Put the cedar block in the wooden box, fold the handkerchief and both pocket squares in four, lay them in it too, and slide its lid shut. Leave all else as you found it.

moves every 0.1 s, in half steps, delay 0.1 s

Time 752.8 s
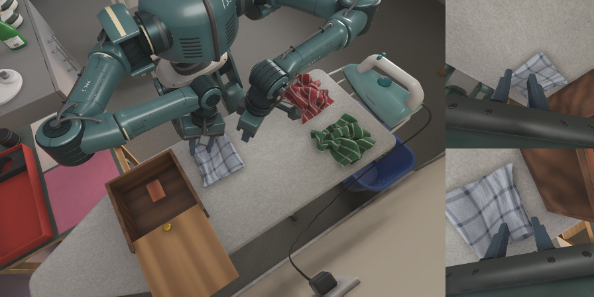C564 R475664330483596478403480489045e417602310 L512648341487599497462493408027e576597393

R544500469506586476500e494506499 L591454581507444479503
R542500468508586477500 L589452580507444479500
R542500468508586480500 L589452580508444480500
R541502469509584482500 L589452580509444478500e528460576
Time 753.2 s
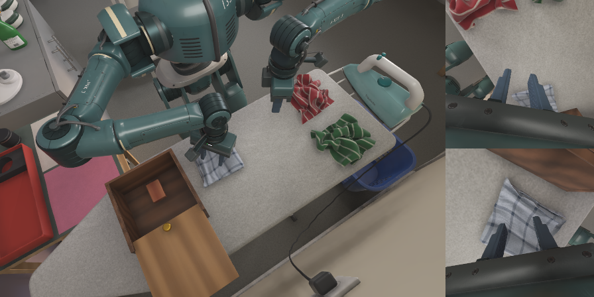C564 R484663323490599493414495551045e417605309 L531637358504600500503500400030e585588409

R539506473510580485503 L589454580509444478500e524460580
R529516479507564490500 L585454578507446479500e521468581
R519526485505544494500 L578458570506450480500e510462580
R511528492502522496500 L560468554506462485500e500460565
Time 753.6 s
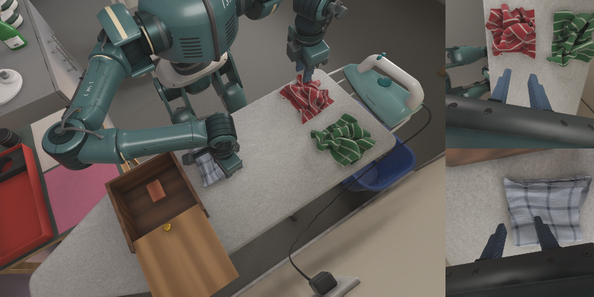C564 R491667318497600502447496585048e418607309 L550628375517598508542500409030e590580427

R504522497501508498500 L538480536505476491500e495468545
R500512500 L518490516503488495500e495482522
L507496504
hold
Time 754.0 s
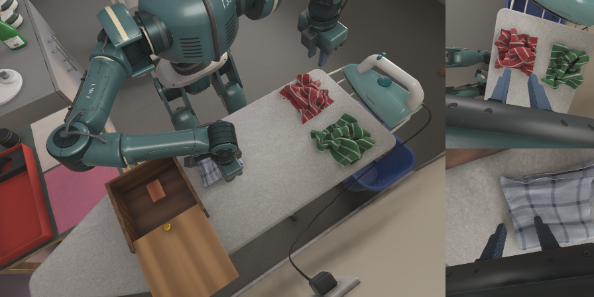C564 R491670318498600503450496587048e418609309 L555625379521597512552500415030e589575433

hold
R497500501
R492504498
R485508494500502500500
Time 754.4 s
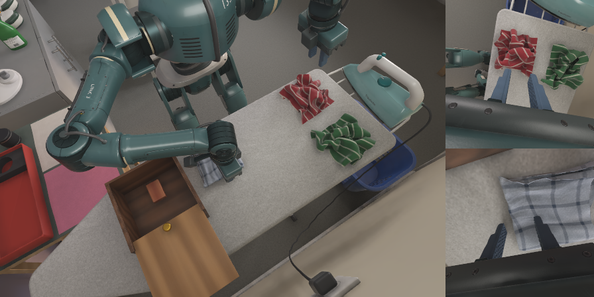C564 R491670318498600503450497587048e417609309 L555625379521597512552500414030e589575433

R488514496
R496520498498502499500
R500522500
R500520500
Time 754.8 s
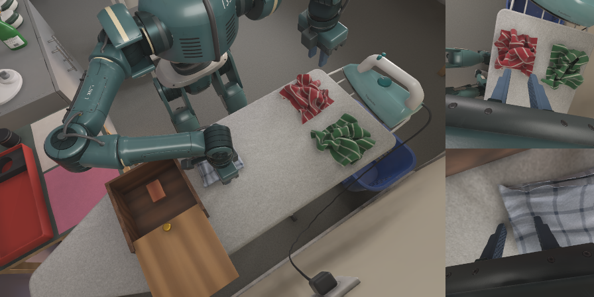C564 R489673317499600502451497587048e416611309 L555625379521597512552500414030e589575433

R500518500
R500514500
R500512500
R500508500
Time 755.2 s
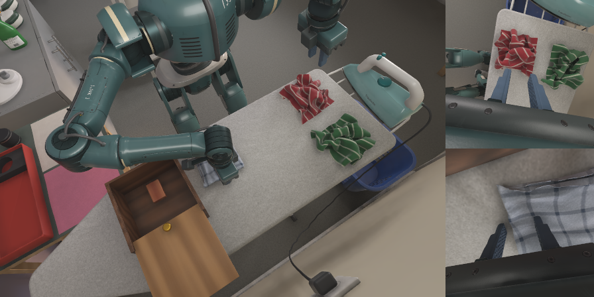C564 R489673317498600503451497587048e416611309 L555625379521597512552500414030e589575433

hold
hold
R495508504502500501481
R493508510505500503470
R494508512505500503500
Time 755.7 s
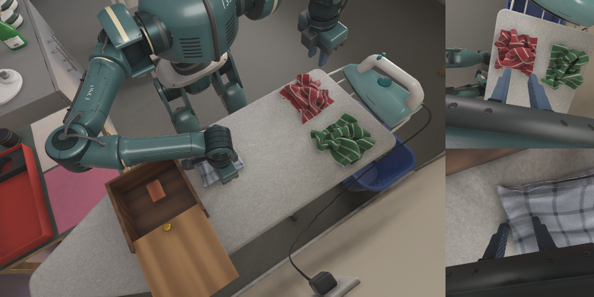C564 R489673318498600504451495587033e416611309 L555625379521597512552500414030e589575433

R492508516507500504475
R490510515507500504500
R492510511505500503492
R493510510
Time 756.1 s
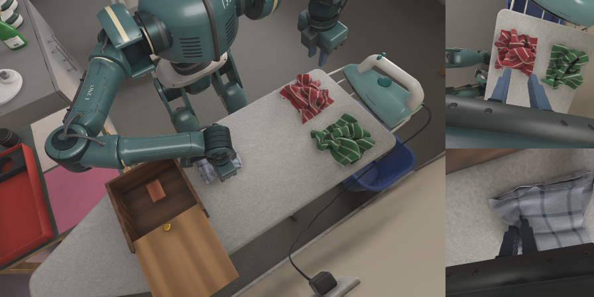C564 R487673321496600508451491587007e415611309 L555625379521597512552500414030e589575433

R491510513
hold
L500500500
R497510505
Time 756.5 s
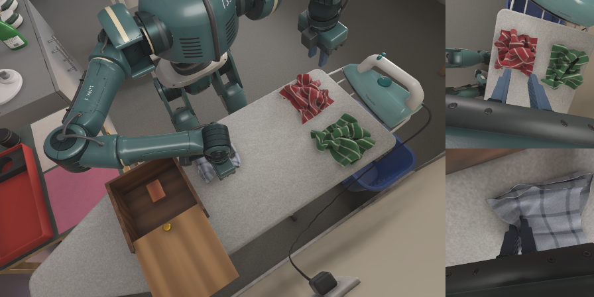C564 R487673322496600508451491587007e415611309 L555625379521597512552500414030e589575433

R496506507
R495494509504500502500
R494478511
R494458512
R493448514
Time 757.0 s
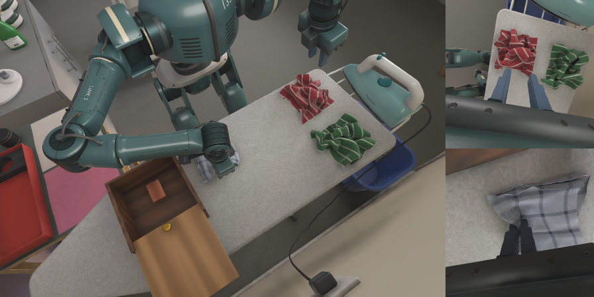C564 R486670323495599509452490587006e414610310 L555625379521597512552500414030e589575433

R494456512
R495470509
R498484504
hold
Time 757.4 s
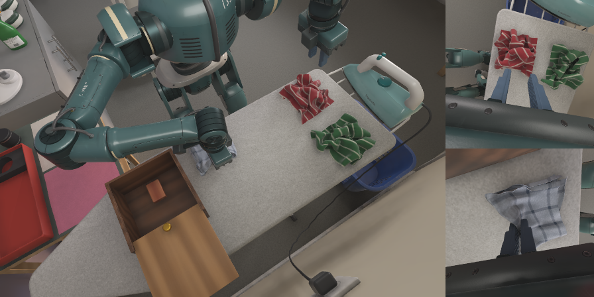C564 R484662326495599509451490587006e413607310 L555625379521597512552500414030e589575433

hold
R500502500
hold
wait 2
R498486504498500499500
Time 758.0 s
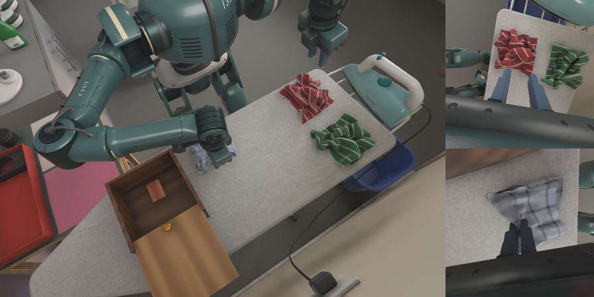C564 R484662326495599509451490587006e413607310 L555625379521597512552500414030e589575433

R494468511
R491444518496498498500
R488422523495498497500e487456507
R489408521495498497500
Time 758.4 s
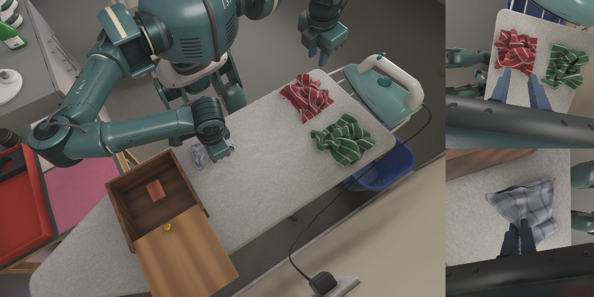C564 R483653329496600507451492587006e411601311 L555625379521597512552500414030e589575433

R489400517495498497500
R493394510495498497500
R494392499495498497500
R482404486496498498500
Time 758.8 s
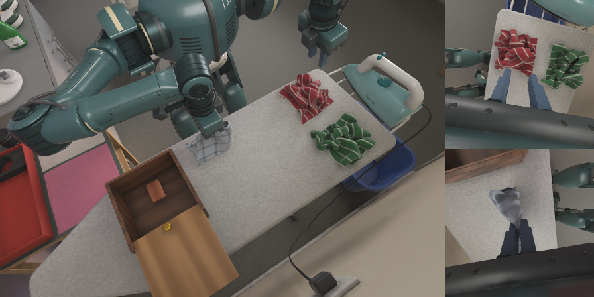C564 R481631332499600502449498586006e410591313 L555625379521597512552500414030e589575433

R465422473496498498500e465464520
R443446454e439472527
R425466440e423486530
R417482434e425506526
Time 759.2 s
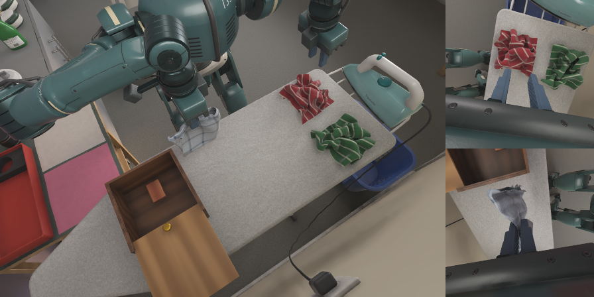C564 R469615323500600500448500586006e398586318 L555625379521597512552500414030e589575433

R418492432499500502500e430514526
R419502435e436518527
R422508439e445526523
R429518445e455532517
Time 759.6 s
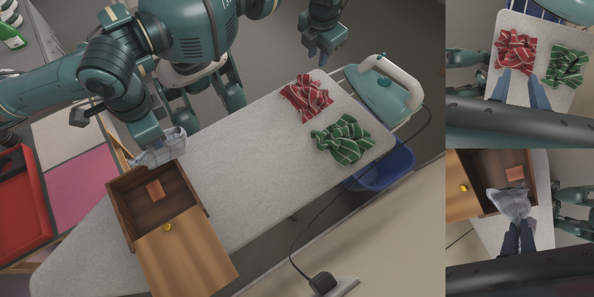C564 R451614309500600500448500586006e384590324 L555625379521597512552500414030e589575433

R442534456e460534515
R461554475e465532515
R480572492
R491582500
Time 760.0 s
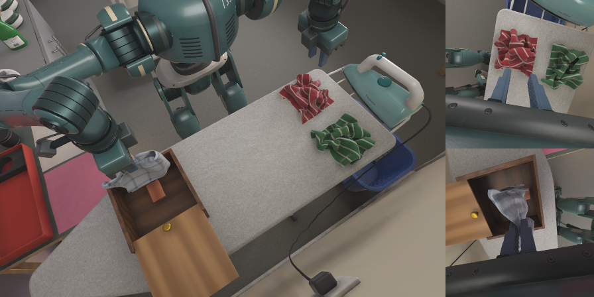C564 R442623303500600500448500586006e377597327 L555625379521597512552500414030e589575433

R497584501
R504574493
R511562483
R517552473498500499500
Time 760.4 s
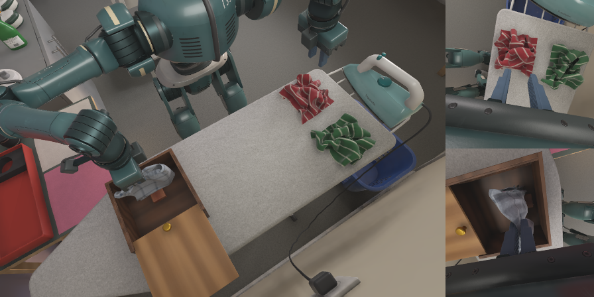C564 R443640302500600500448500586006e375602328 L555625379521597512552500414030e589575433

R520546465495500497500
R521546464491500495500
R520548465488500494500
R519548467484500492500
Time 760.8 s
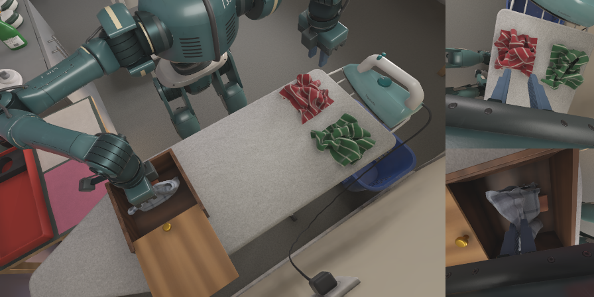C564 R447651294502600496449505586006e377604326 L555625379521597512552500414030e589575433

R518544471485500490500
R517538473485500490500
R515532476487500491500
R511522483489500494500
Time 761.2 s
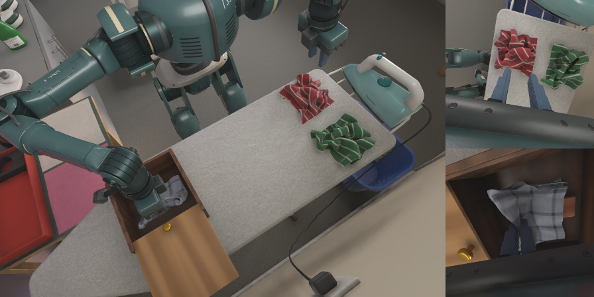C564 R451660288509598485449518584006e377607325 L555625379521597512552500414030e589575433

R506514489493500496500
R503506495
R501502498
hold
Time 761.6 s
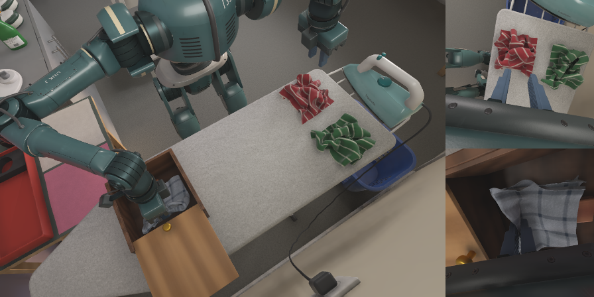C564 R452663286511597481450522584006e377607325 L555625379521597512552500414030e589575433

hold
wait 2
R500498500500500500512 L511516501498498504500
R499496502 L525534500496496507500
R498492504 L545560501496496512500
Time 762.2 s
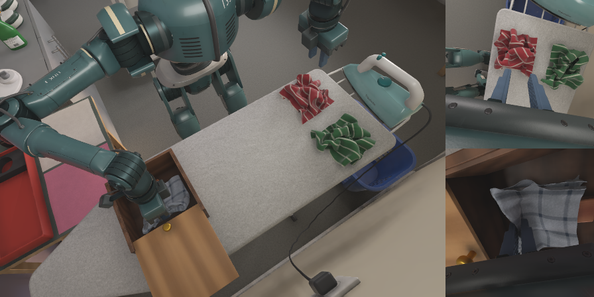C564 R452662286511597481450522584016e377607326 L557627379519597512553500415030e591578435

R498492504 L559582499493494517500
R498490504 L570594500491492518500
R501482507 L572598501491492518500e522564557
R510462515501500498500 L563596501492494516500e514554546
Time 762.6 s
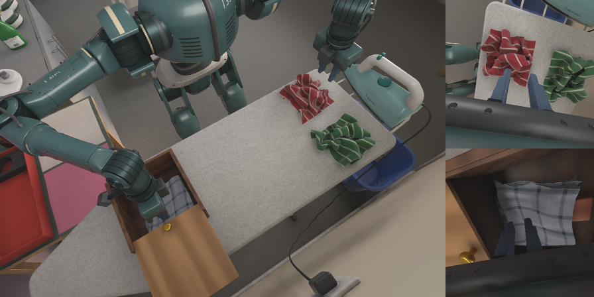C564 R452660286511597481450522584018e376607326 L570645379507600507557502418030e597592446

R525444525504500497504 L552588500494494512500e509542534
R550434538506500497500 L533576502496496507500
R571430550508500497500e549462471 L515562501498498504500
R580430558511500497500e559454470 L504542500
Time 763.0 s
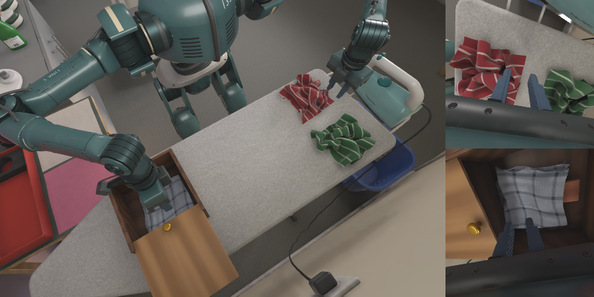C564 R459648293513598484450521584022e382602322 L580663379498600504559504420030e599600450

R586434561511500497503 L499526502
R591448563510500494500 L497512501498500499500
R595464565510500494500 L500504500
R599480570512500495500
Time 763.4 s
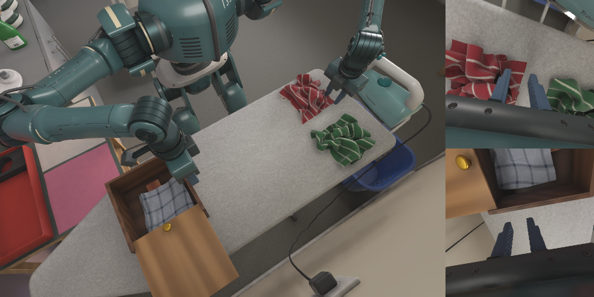C564 R478635307516598491451516586025e398593316 L580668379498600503559504420030e599601450

R602492572512498495503e591472482
R603500574512498495500
R603500574510500494500
R604500573510500494500
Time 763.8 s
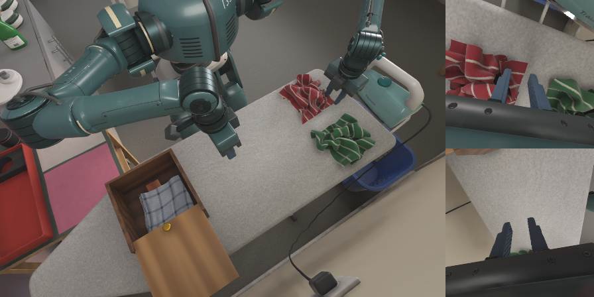C564 R500634322519598499451510586028e419589313 L580669379498600503560504420030e599601450

R602502572510500494500
R600508573511500497500e598492511
R597518569511500497500e595498516
R593536564510500494500
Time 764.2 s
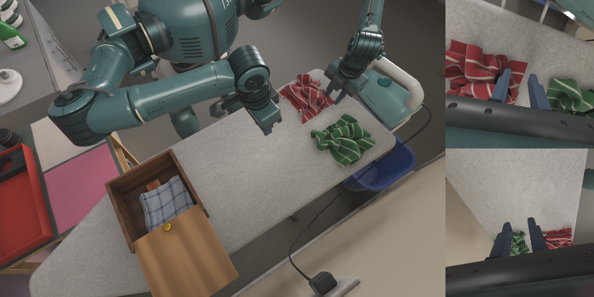C564 R523635338521597507451505587028e441587315 L580668379498600503559504420030e599601450

R587556562510500494500
R582570559510500494500
R580576555510500494500
R571576550509500496500
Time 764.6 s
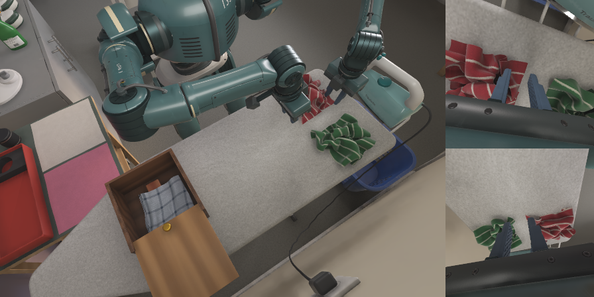C564 R542647352525596514451500587028e459596319 L580668379498600503560504420030e599601450

R561572543506500497500
R545566530
R529558518502498496500
R514542507
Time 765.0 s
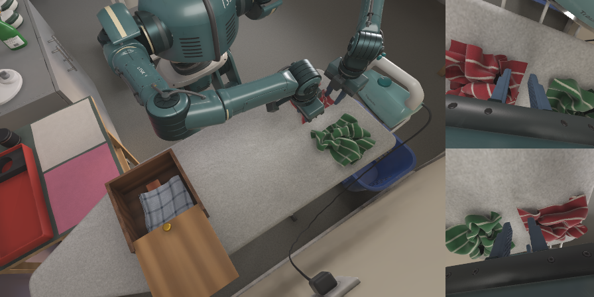C564 R554662360526595518451497587028e470605323 L580668379498600503559504420030e599601450

R507526504
R504514502
hold
hold
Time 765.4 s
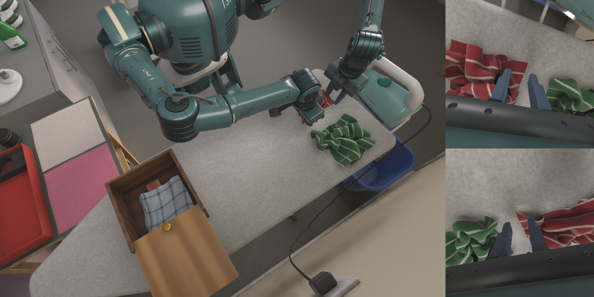C564 R555667361527594519450497587028e471607324 L580668379498600503559504420030e599601450

hold
R502500501 L503502499
R505502503499498502500 L509504496500502500500
R508512506499496502500 L511512497500504500500
R510526507500496500500 L505526498500504500500
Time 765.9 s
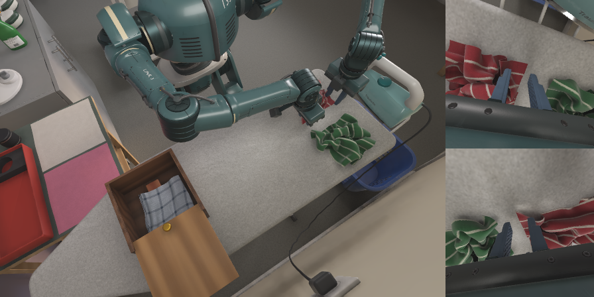C564 R556667361526595519450497586028e472607325 L581669378498600503559504419030e599602450

R508532506 L500532500
R506526505 L499526502
R504516505 L499518502
R504510502 L499512502
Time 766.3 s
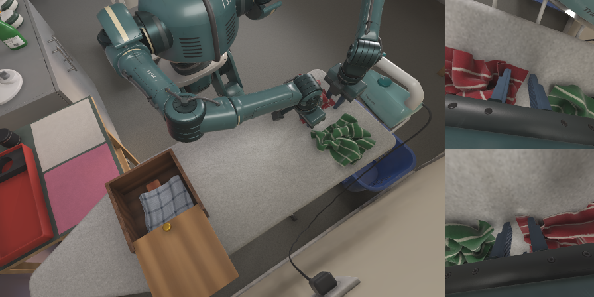C564 R558673363526595519449497586028e474610326 L581674378498600503558503418030e599603449

hold
R502508501 L499508502
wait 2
R500506504502500501491 L498508504502502501489
R496506507505500503483 L496508507502502501481
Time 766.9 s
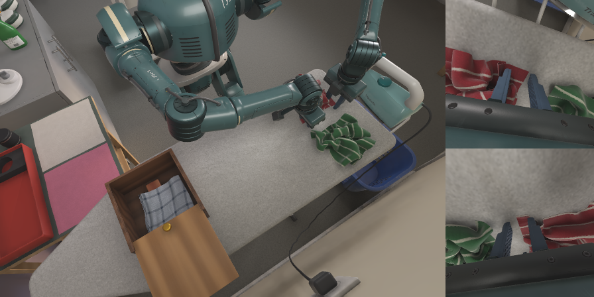C564 R558673363526595520449496586027e474611326 L581674378498600502558503418030e599603449

R496506507504500505500 L494508511
R497506505503500504492 L495508509504500502490
R496508507 L497508505504498502494
R497508505502500501495 L496508507505500503500
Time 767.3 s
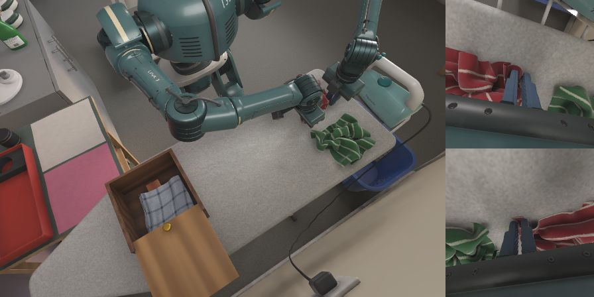C564 R557673364524594523449493585003e474611326 L580674380497600504557505418005e599603450

R496508507 L496508507504500502500
R495508509 L495508509504500502500
hold
hold
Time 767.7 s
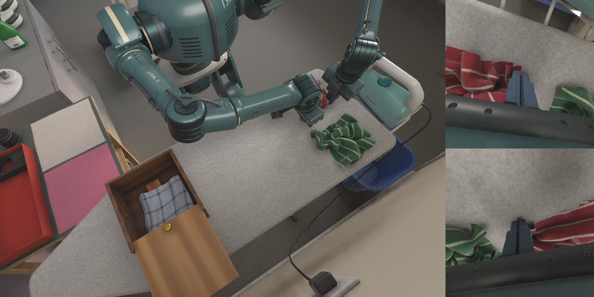C564 R557673365524594523449492586002e474611326 L579674381496600505557507418003e599604450

hold
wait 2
R492498503498498504500 L499496506
R485484499495498504500 L496482507
R475460491495500506500 L493456501500502500500
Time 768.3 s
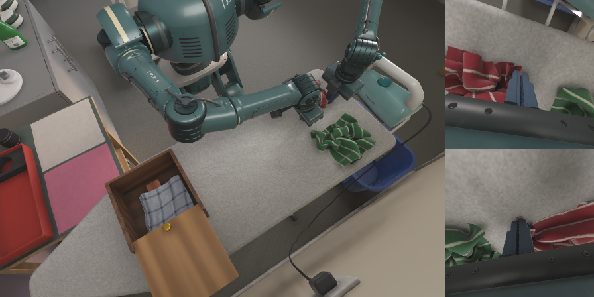C564 R555672366523595522448492585002e473610326 L579673382496600506557508418002e599603450

R463444485494500508500 L486438497498502499500
R442438477494500508500 L470434493498502499500
R424438472491498509500 L455436488498502499500
R411438467491498509500 L441438483498502499500e494464472
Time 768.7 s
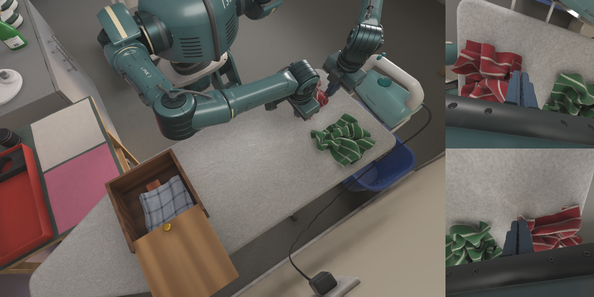C564 R545661362518597517449494586002e465600321 L574661381496600505556506417002e599599449

R402440467491500509500 L432442483498504499500
R399442465492500511500 L429442481
R399442465492498511500 L428442478498502499500
R399442465493498510500 L430444479496502498500
